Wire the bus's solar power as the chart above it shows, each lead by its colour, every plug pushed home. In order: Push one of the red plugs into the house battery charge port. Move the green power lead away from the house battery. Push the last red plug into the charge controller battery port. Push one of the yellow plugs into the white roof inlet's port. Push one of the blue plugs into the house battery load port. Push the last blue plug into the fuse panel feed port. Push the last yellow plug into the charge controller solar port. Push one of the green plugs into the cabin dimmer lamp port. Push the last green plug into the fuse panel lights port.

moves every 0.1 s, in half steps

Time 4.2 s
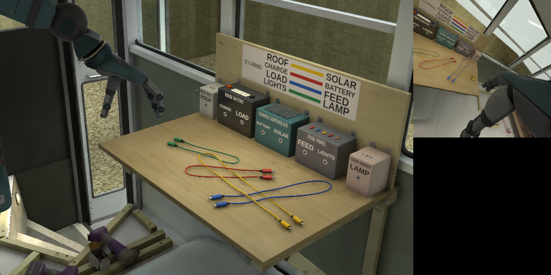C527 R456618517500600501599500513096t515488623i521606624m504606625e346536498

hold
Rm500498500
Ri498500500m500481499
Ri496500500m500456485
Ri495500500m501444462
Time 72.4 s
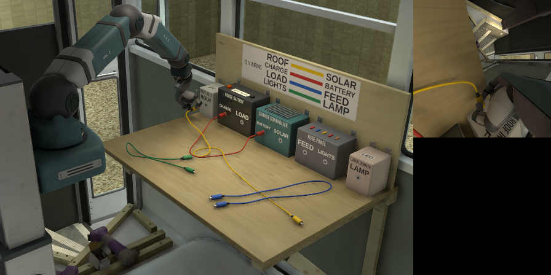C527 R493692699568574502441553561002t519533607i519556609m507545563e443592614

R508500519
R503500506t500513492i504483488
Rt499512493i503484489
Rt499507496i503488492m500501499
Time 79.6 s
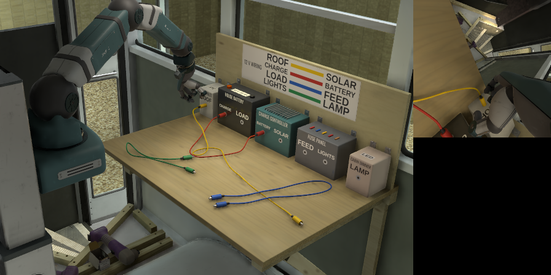C527 R493681692564577494447550568029t516516607i516578607m506543574e442582610

R494464399521534502500
R497468397523536504500
R501470394525538503500
R505472393525538503500
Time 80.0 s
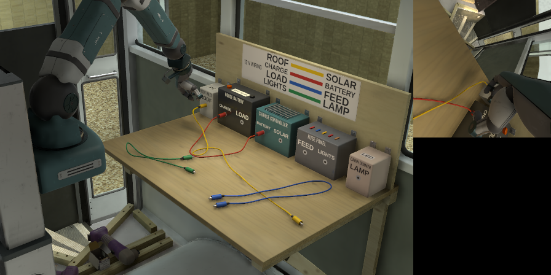C527 R492673670560579492467534588029t516516607i516578607m506543574e439561594

R507474395525536503500
R507474395523536504500
R509476397519532505500
R510478400514528501500
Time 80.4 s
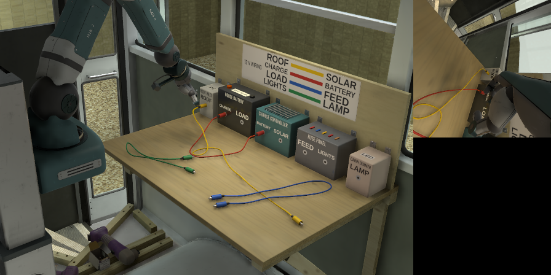C527 R493667647556583492491516598029t516516607i516578607m506543574e436549580

R510484421508520501500
R510490443502512500500
R508496468
hold
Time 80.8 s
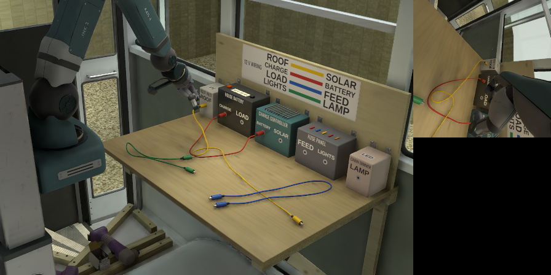C527 R494665635555583490502511599029t516516607i516578607m506543574e434545572

R502500498498500500500
hold
R502498500
R502494500
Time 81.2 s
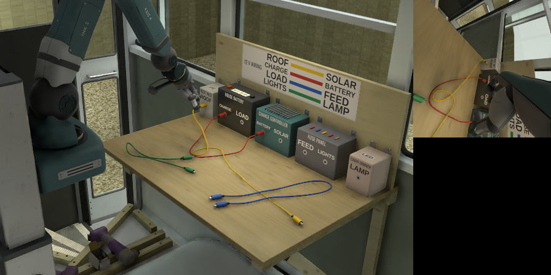C527 R494665634555583489501512599029t516516607i516578607m506543574e434545572

R500482500e500482500
R500468500e502466502
R500456500e500456500
R500446500e495454495
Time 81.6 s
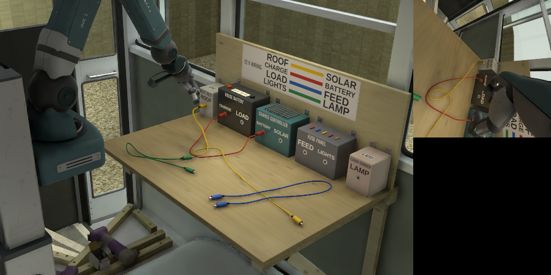C527 R494658634555583489501512599029t516516607i516578607m506543574e434539572

R500450500e497456496
R500458500e500458500
R500460500e500460502
R500458500e500458500
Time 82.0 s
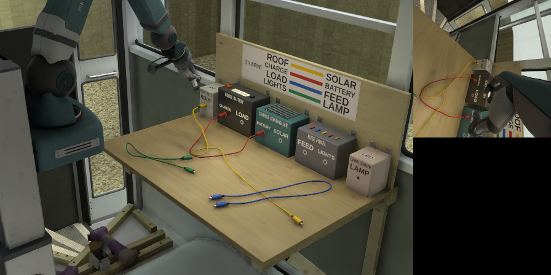C527 R494648634555583489501512599029t516516607i516578607m506543574e433529571

R500458500e500458500
R500460500e500460502
R500462500e500460500
R500464500e502462502
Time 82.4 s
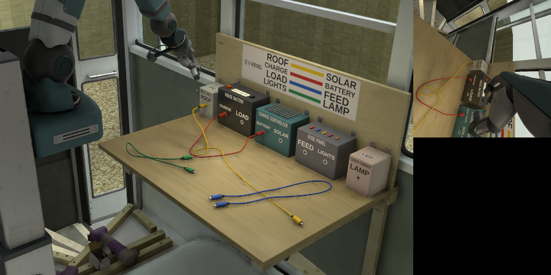C527 R494640634555583489501512599029t516516607i516578607m506543574e433520571

R500470500e505464507
R500484500e507476507
hold
hold
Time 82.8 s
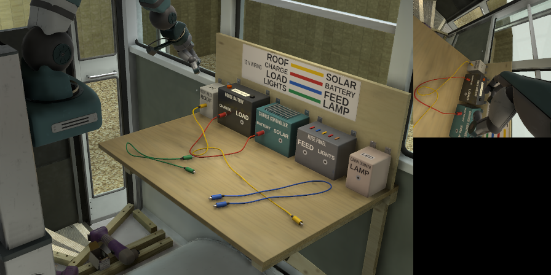C527 R494635634555583489501512599029t516516607i516578607m506543574e434515572

hold
hold
hold
B499500497
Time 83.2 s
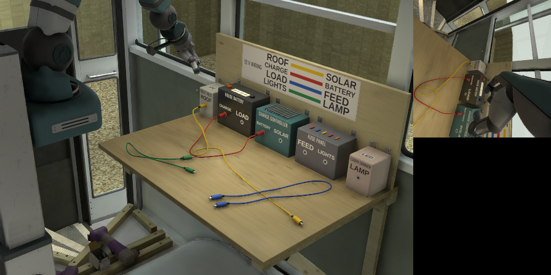C527 R494635634555583489501512599029t516516607i516578607m506543574e434515572

B498500489
B495500479
R502500498 B493500470
B491500462
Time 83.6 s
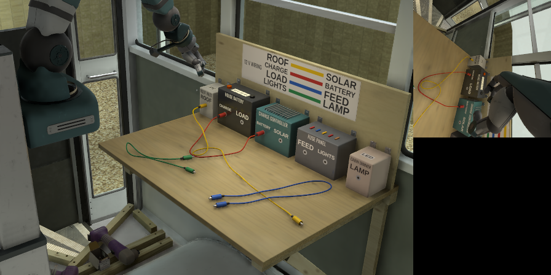C527 R499635627554583486507512599029t516516607i516578607m506543574e435515569

B490500454
B488501446
R502498498 B486501439
B484501434
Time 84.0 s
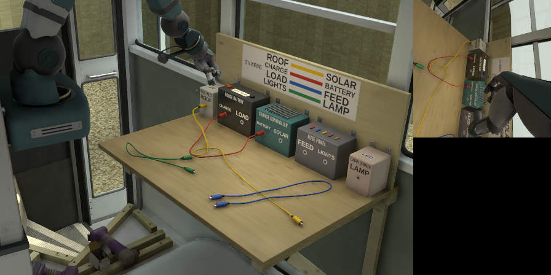C527 R507635609551583478521512597029t516516607i516578607m506543574e436515559

B483501429
B483501425
B483501423
B483501421
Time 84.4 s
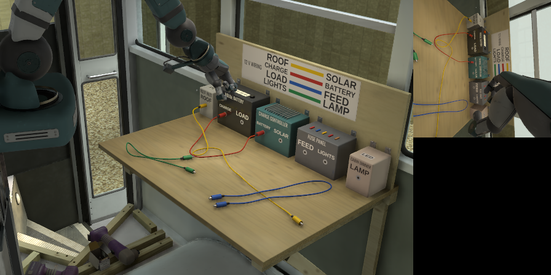C527 R516635574544583466545512589029t516516607i516578607m506543574e434515545

R500500498 B482502420
B482502421
B483501424
B484501427
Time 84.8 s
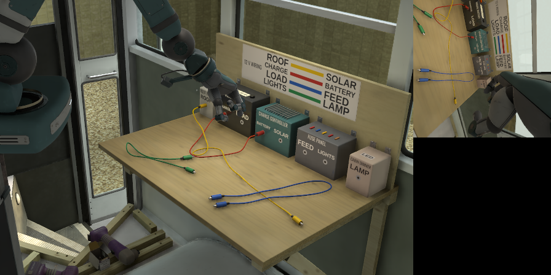C527 R515635540535583456565512575029t516516607i516578607m506543574e429515531

B485501431
B486501436
R500500500 B487501443
B489501450
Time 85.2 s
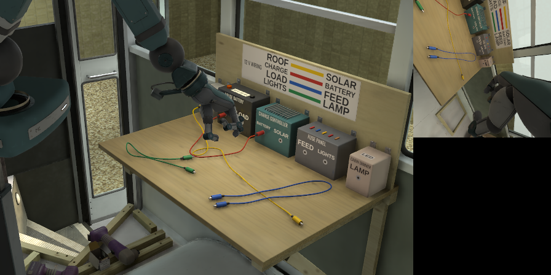C527 R509635513526583450578512561029t516516607i516578607m506543574e423515521

B491501458
R500500500 B493501467
R500500500 B494501476
B497501485
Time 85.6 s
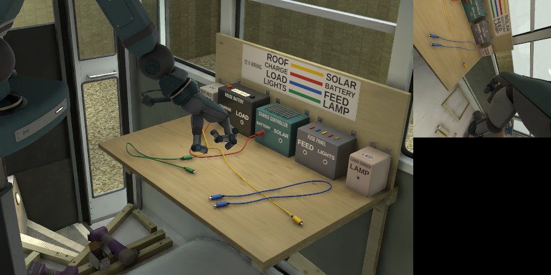C527 R504635500521583448584512553029t516516607i516578607m506543574e419515517

R500500502 B500501493
R502500502 B502501493
B504501485
B506500473
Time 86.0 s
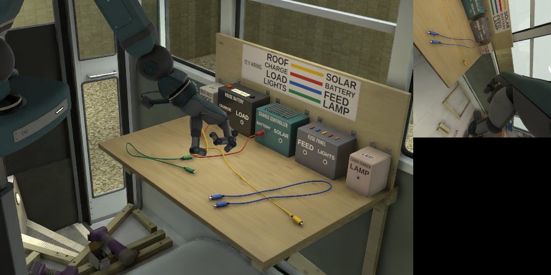C527 R504635496519583448585512551029t516516607i516578607m506543574e419515515

R500500498 B508500463
B510500455
R500500498 B512500448
R500500498 B513500440
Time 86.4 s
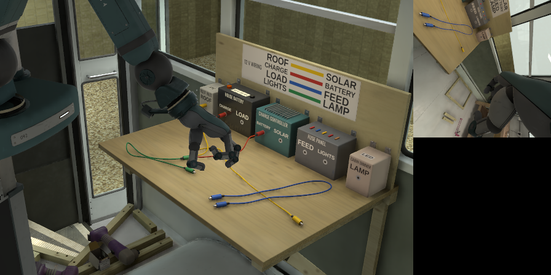C527 R503635478513583446591512540029t516516607i516578607m506543574e421515507

B515500434
R500500498 B516499427
B517499421
R500500498 B518499418
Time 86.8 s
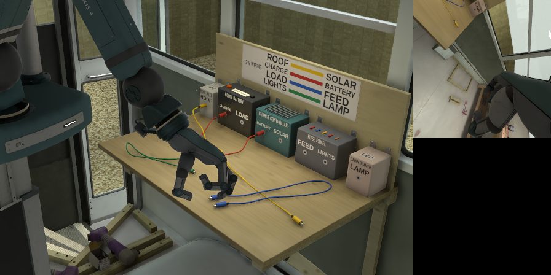C527 R496635448501583444597512520029t516516607i516578607m506543574e422515493

B519499416
B519499413
B519498412
B519498413
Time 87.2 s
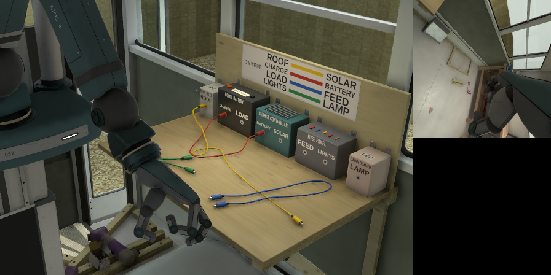C527 R480635415488583445599512496029t516516607i516578607m506543574e419515477

B519498418
B518499421
B517499425
B516499431
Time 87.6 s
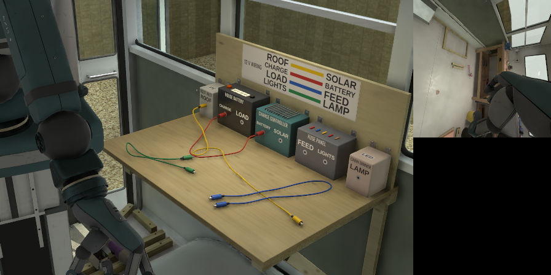C527 R461635391477583449596512476029t516516607i516578607m506543574e413515462

B515499437
B513499444
B510499453
B508499463
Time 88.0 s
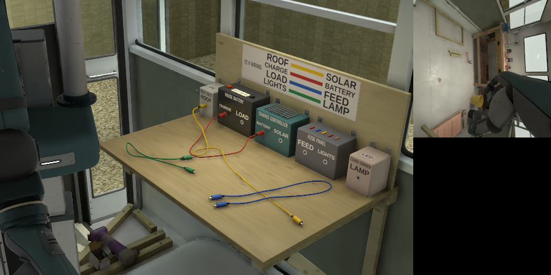C527 R439635372467583455590512458029t516516607i516578607m506543574e407515453

R500498502 B507499473
B505500482
R502500500 B502500491
B501500500
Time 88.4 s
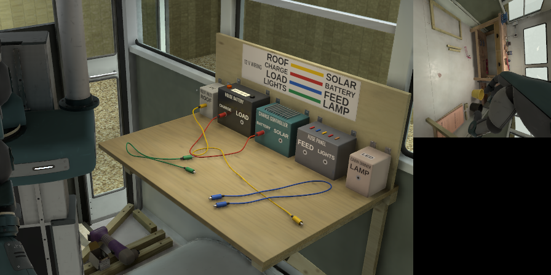C527 R431635367465583457587512453029t516516607i516578607m506543574e404515450

B501500507
B502500513
B503500518
R500500500 B505500523
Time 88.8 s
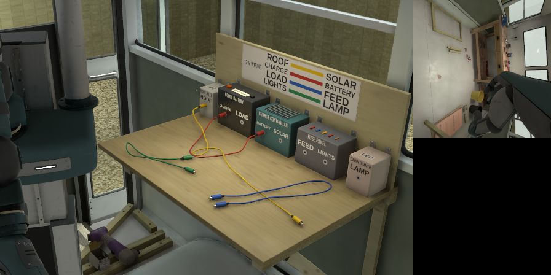C527 R436635368466583456589512455029t516516607i516578607m506543574e406515450

R500500502 B506500528
B506500533
R502500500 B507500538
B508500542
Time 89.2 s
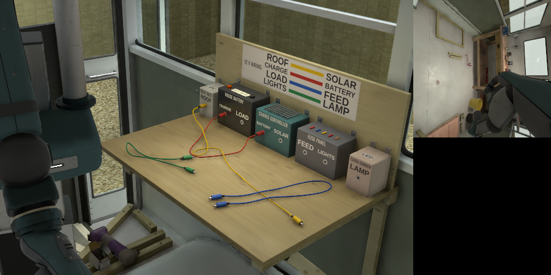C527 R449635371471583452593512464029t516516607i516578607m506543574e412515449

B510500547
B510500551
B511500556
R500500502 B512500560
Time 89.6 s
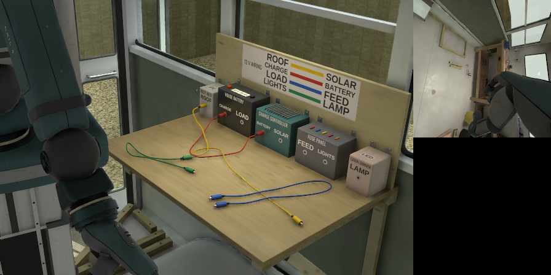C527 R470635378479583449597512479029t516516607i516578607m506543574e421515449

B513500564
B513501568
B513501571
R500498502500500500500 B514501573
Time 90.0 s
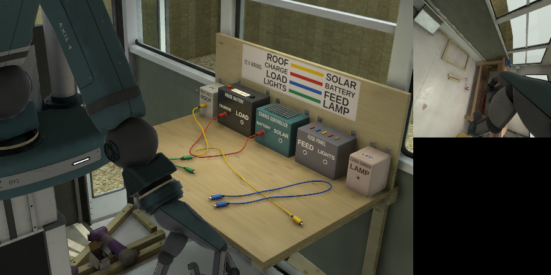C527 R495635392489583445599512499029t516516607i516578607m506543574e432515452

B515501575
B515501578
B516501580
R500500502 B516501582
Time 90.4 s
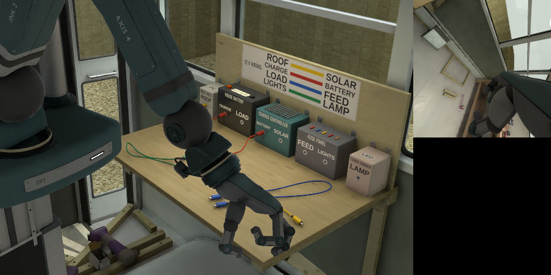C527 R520635414503583444597512523029t516516607i516578607m506543574e445515458

B516501583
B517501585
B517501586
B517501586
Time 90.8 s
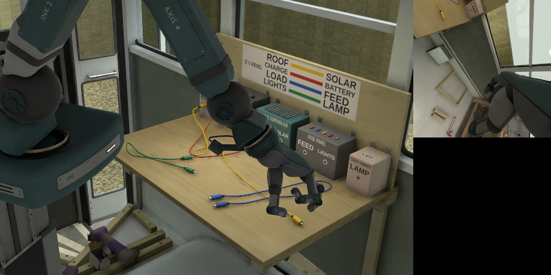C527 R540635444517583447588512547029t516516607i516578607m506543574e457515467

B517501586
B517501586
B516502585
B516502585
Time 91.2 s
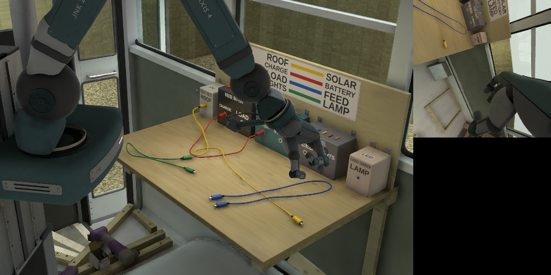C527 R552635479530583453572512568029t516516607i516578607m506543574e466515479

B516502582
B516501580
B516501577
B516501577
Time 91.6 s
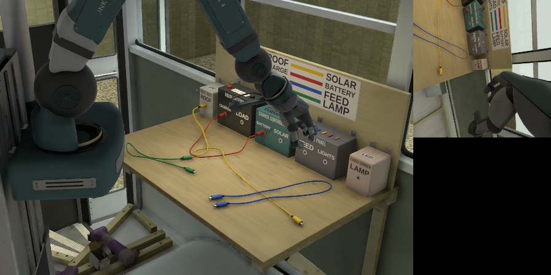C527 R555635514540583462554512584029t516516607i516578607m506543574e471515493

B515501574
B514501571
B513501568
B512501564
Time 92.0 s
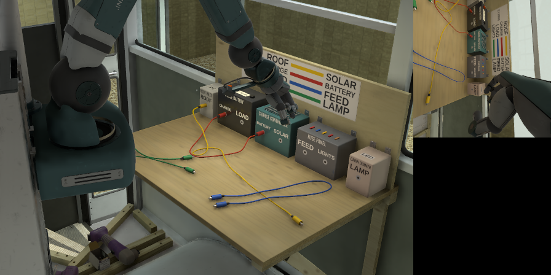C527 R550635544548583472534512593029t516516607i516578607m506543574e473515505

B512501560
R500500500 B511501556
B510501552
B509501548
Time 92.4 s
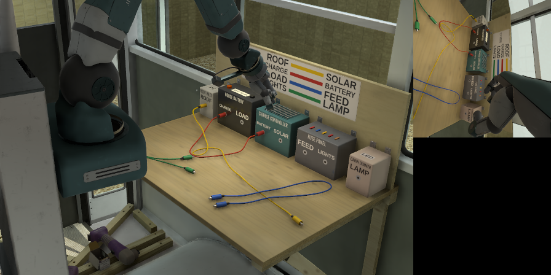C527 R543635565552583479519512597029t516516607i516578607m506543574e472515516

B508501543
B508501538
R500500498 B507501533
B505501527
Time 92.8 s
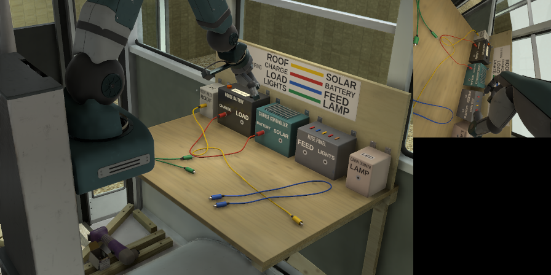C527 R534635582554583487505512599029t516516607i516578607m506543574e471515522

B504501523
B504501518
R502500500 B503501513
B501501507
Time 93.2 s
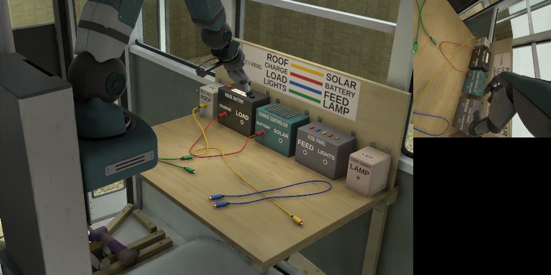C527 R530635588555583490500512599029t516516607i516578607m506543574e470515526

hold
hold
hold
hold
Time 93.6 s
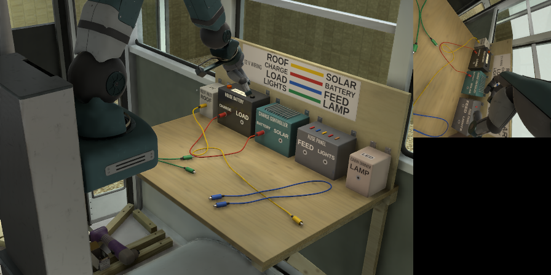C527 R529635589555583490500512599029t516516607i516578607m506543574e470515526

R492518491 B500500500
R480538479
R470556469
R463566464500498500500
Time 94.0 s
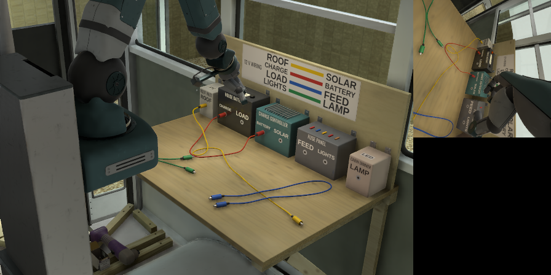C527 R525642585555583490499512599029t516516607i516578607m506543574e472517528

R458570459
R455572457500498500500
R454574458
R455576457500498500500
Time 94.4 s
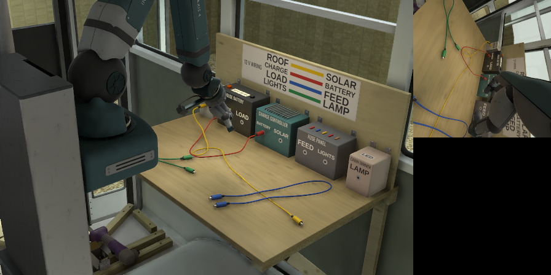C527 R517656577555583491498512599029t516516607i516578607m506543574e477523536

R460578459
R462580460
R467584465
R472586471
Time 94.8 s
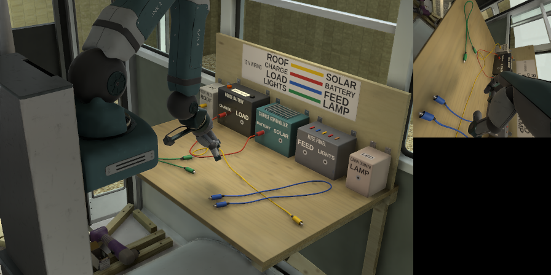C527 R508676568555583492497512599029t516516607i516578607m506543574e486538548

R481586477498500500500
R489580484
R496562491
R501542496500502500500
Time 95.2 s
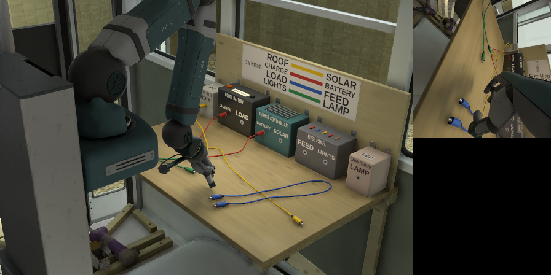C527 R505691564555583491497513599029t516516607i516578607m506543574e493557556

R502520498
R500506500
hold
hold
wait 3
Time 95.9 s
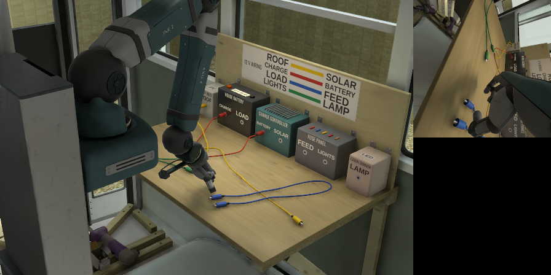C527 R505695564555583491498512599029t516516607i516578607m506543574e494560557

R507514497500502500500t501505500i501495500
R517528493500506500500
R519536494i501495500
R513534495500504500500t500503500i500495500
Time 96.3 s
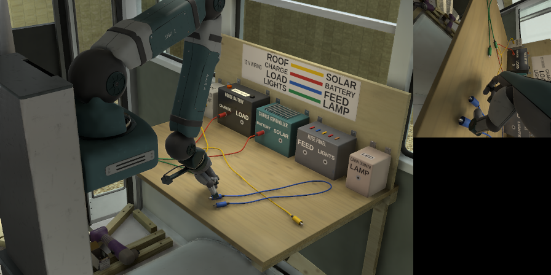C527 R508700563554583489500513599023t517520607i517573608m506543574e497565557

R507526497i500495500
R502518498i500495500
Rt500502499i500495500
R500506498t502503500
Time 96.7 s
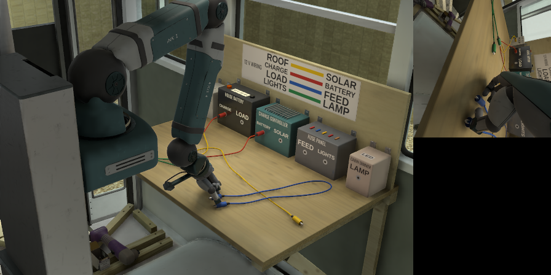C527 R509704563554583489502512599018t515523606i517568607m506543574e499569557

Rt502504500i501495500
Rt502504500
Rt502504500i501495500
Rt502504500
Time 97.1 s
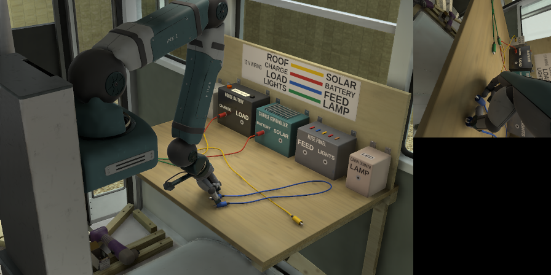C527 R509704563554583489502512599012t516526606i518564607m506543574e499569557

Rt501504500i500496501
Rt501498500i500496501
Ri500496501
R498506498500502502500i501495500
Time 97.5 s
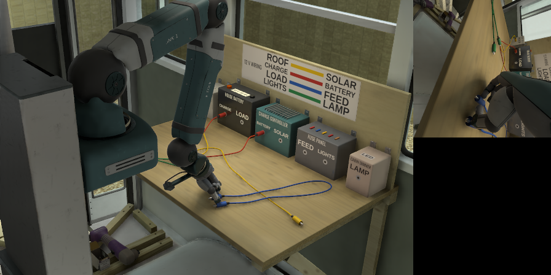C527 R509704563554583489502512599010t516527606i518560608m506543574e499569557

R500506498502510510500i501495500
R500506498502522520500i501495500
R501506496504534530500i500496500
R501506496507544535500i500496501
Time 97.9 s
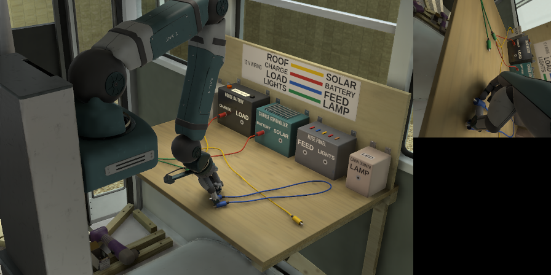C527 R509704563544589485512511599009t516525606i519556607m506543574e499565556

R501504496511548535500i500496501
R501504496514550532500i500501501
R499504496516552530500t501503499i500500499m500500499
R499504496517552527500t500505499i500499499m500500497
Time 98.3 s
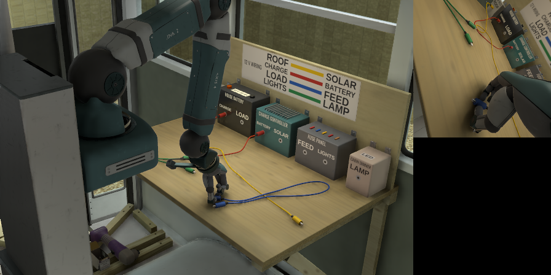C527 R508705562511598483548510587008t517526606i519553607m506543574e500562553

R502504498519552525500t501506498i501497498
R502502498520554523500m500500497
R504502497524554520500t500504499i501495499m500500497
R502502498526552518500i500495498m500500497
